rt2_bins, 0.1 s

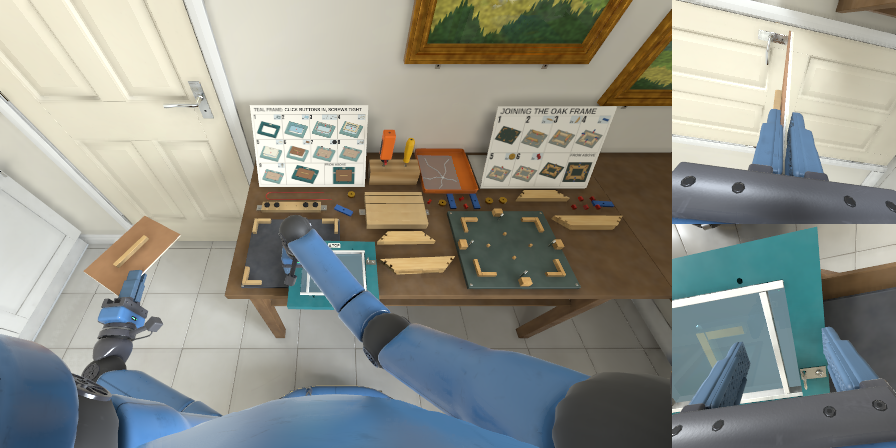R 487 96 58, 0 0 -100, 0 100 0, 76. L 414 501 180, 100 9 -1, -1 -1 -100, 10. Base. Head 0 55. Camera 102 0 856, 57 0 -82, 0 -100 0

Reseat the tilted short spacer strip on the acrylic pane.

0 130 132 128 128 128 128 50 128 128 128 128 128 128 255 128 128 128 128 128
